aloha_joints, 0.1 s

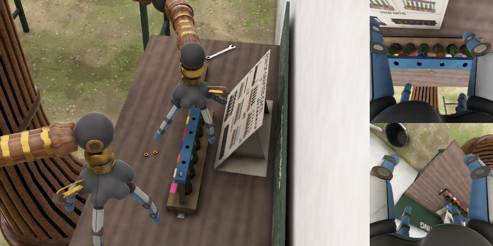R joints 86 94 -82 104 96 -97 -71, 558 -594 380, 0 0 -100, 0 100 0, 195, tips 0 -110 179, 109 0 179, 0 109 179, -109 0 179. L joints 14 74 -83 88 -106 97 29, 673 -80 206, 0 0 -100, 72 -69 0, 195, tips 0 109 179, 141 0 162, 0 -109 179, -144 0 159. Torso joints 415. Base. Camera 858 -1196 1328, -13 69 -71, 99 17 -2
[0.240, 1.294, -1.443, 1.544, -1.853, 1.686, 0.503, 1.00, 0.000, 0.109, 0.179, 0.141, 0.000, 0.162, 0.000, -0.109, 0.179, -0.144, 0.000, 0.159, 1.504, 1.645, -1.426, 1.817, 1.677, -1.690, -1.245, 1.00, 0.000, -0.110, 0.179, 0.109, 0.000, 0.179, 0.000, 0.109, 0.179, -0.109, 0.000, 0.179, 0.415, 0.000, 0.000, 0.000]

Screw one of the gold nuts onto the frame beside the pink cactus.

[0.240, 1.294, -1.443, 1.544, -1.853, 1.686, 0.503, 1.00, 0.000, 0.110, 0.179, 0.146, 0.000, 0.158, 0.000, -0.109, 0.179, -0.146, 0.000, 0.157, 1.504, 1.645, -1.426, 1.817, 1.677, -1.690, -1.245, 1.00, 0.000, -0.110, 0.179, 0.109, 0.000, 0.179, 0.000, 0.109, 0.179, -0.109, 0.000, 0.179, 0.415, 0.000, 0.000, 0.000]
